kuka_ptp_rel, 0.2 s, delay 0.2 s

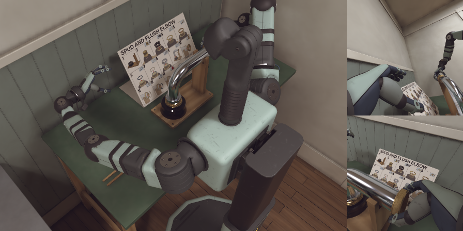R joints 142 33 -48 94 -65 -21 -9, 457 -409 1028, -2 56 -83, 100 1 -1, 62, tips 12 2 105, 20 76 105, 5 77 105, -9 37 47. L joints 73 21 91 35 -34 -77 -42, 600 54 1066, -32 -86 -39, -42 50 -76, 76, tips 13 5 104, 18 -84 106, 3 -83 105, -10 -83 102. Torso joints 754. Base. Camera -239 533 2013, 43 -44 -79, -72 -70 0

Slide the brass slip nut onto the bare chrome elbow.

R: PTP_REL {A1 -1.28, A2 5.00, A3 3.32, A4 -3.29, A5 -1.81, A6 -2.70, A7 3.38}
R: GRIP(47.3)
L: PTP_REL {A1 -0.02, A2 -0.08, A3 0.09, A4 -0.17, A5 0.09, A6 -0.12, A7 -0.05}
L: GRIP(76.2)
